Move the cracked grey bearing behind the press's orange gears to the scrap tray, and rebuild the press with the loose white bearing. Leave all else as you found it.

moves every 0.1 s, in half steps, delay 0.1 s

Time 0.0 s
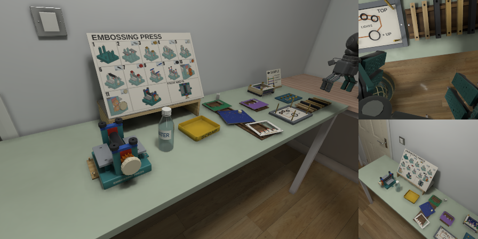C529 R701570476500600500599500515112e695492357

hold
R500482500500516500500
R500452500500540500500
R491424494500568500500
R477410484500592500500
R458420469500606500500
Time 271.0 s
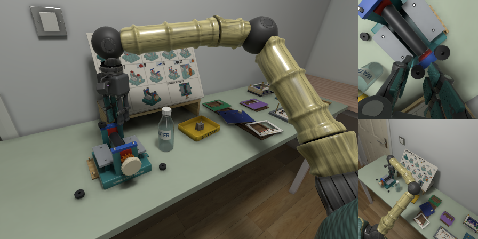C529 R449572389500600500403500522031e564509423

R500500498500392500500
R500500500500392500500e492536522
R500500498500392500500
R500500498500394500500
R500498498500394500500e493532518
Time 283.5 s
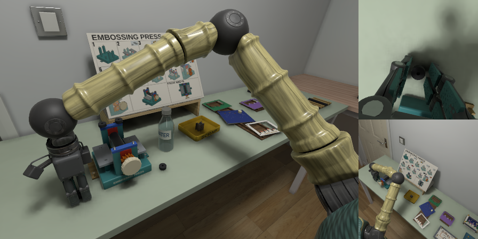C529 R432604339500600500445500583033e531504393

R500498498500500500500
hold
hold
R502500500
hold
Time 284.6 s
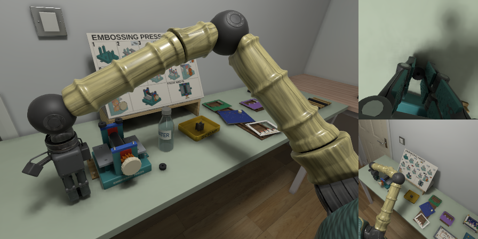C529 R432598339500600500433500574021e533504396

R500414498500404500500e509518529
R500412502500400500500e508516525
R506416501500398500500e506516521
R511420504500398500500e508514523
R518434511500398500500e511516527
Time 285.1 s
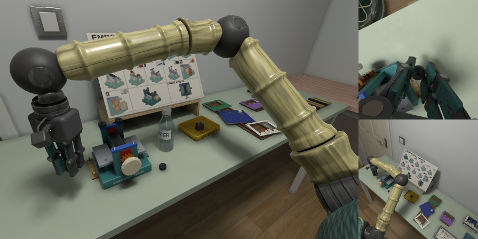C529 R433575339500600500400500492021e536508403

R527444517502398500500e516520534
R539460524502398500500e522526543
R548474530500398500500e529530552
R557486537500398498500e537534558
R567496543500400498500e543540561
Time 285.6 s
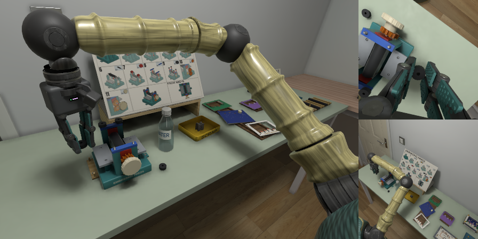C529 R443563345499600500449499414021e543515416

R562508540500402498500e541542558
R548522532500406498500e529546550
R529530517502428498500e514538534
R511534506502462500500e501528518
R502524498500484500500e497516509
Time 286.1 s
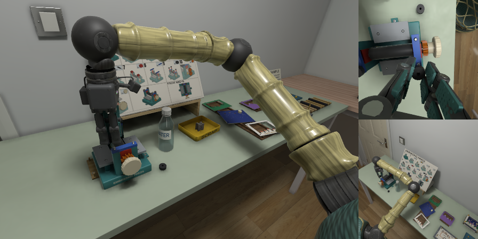C529 R456567354500600500526500403021e550526427

R500512498e498504502
hold
hold
hold
R500502498
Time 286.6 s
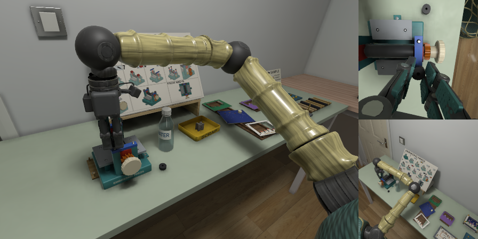C529 R456570353500600500529500404021e549526427

R500504498
R500506498
R500506498
R500508500
R500508500
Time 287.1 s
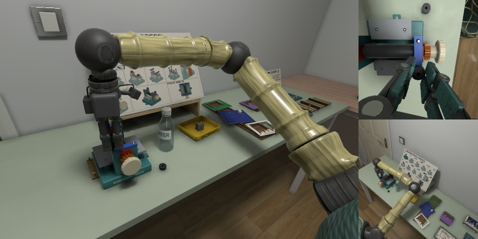C529 R456571353500600500529500404021e549527428

hold
hold
hold
R500502500500546500500
R500502500500592500500e510476490
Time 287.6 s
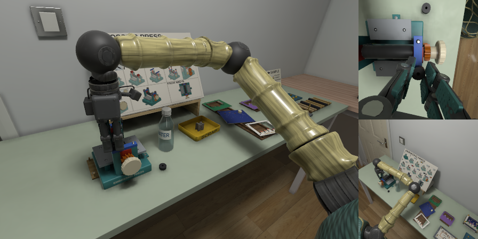C529 R456572353500600500517500401021e550525427

R500502500500608500500
R500502500500608500500e512468486
R500502500500610500500
R500502500500610500500e513464483
R500502500500608500500
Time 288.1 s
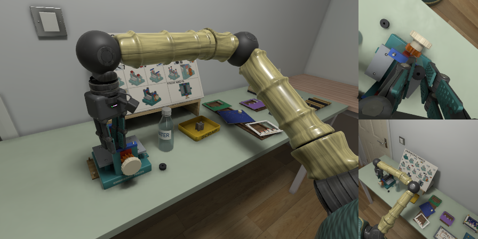C529 R456572353500600500424500435021e554517423

R500502500500608500500e515464479
R500502500500608500500
R500502500500608500500e514460475
R500502500500608500500
R500502500500610500500e513456469
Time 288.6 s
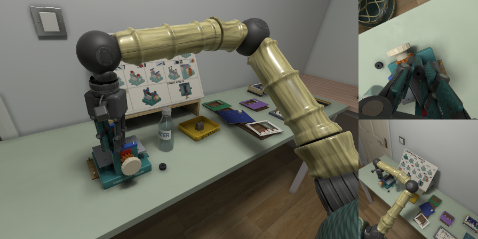C529 R456572353500600499405500530021e558506417

R500502500502612500500
R500502500500612498500e513454461
R500502500500614498500
R500502500500612500500e514452453
R500502500502614500500
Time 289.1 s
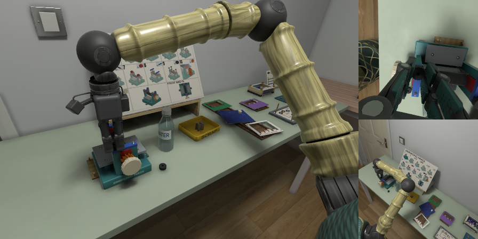C529 R456572353499600499480500598021e562493406

R500502500500616498500e512448441
R500502500500618498500
R500502500500618498500e509448427
R500502500502618500500e509450423
R500502500502618500500
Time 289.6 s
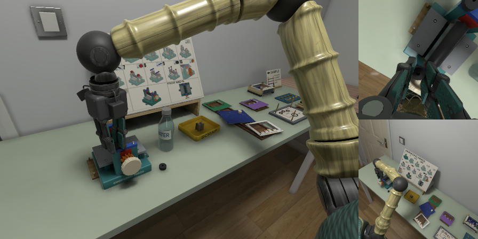C529 R456572353500600499579501561021e566478388

R500502500502618498500e505450404
R500502500502618498500
R500502500502618498500e500460394
R500502500502620498500
R500502500502618498500e492472384
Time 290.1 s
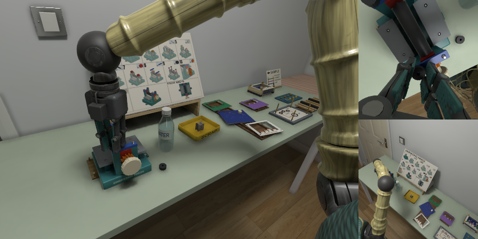C529 R456572353500600499589500455021e566467360

R500502500502616498500
R500502502502618498500e483486379
R500502502502614498500
R500502502502604498500e478500390
R500502502502584498500
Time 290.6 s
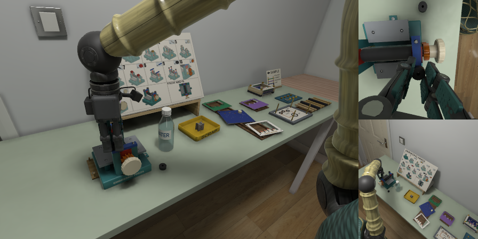C529 R456572353499600499504499400021e563463330

R500502502502544498500
hold
hold
R500500502502498500511e495502485
R500500502502488500500e496502487
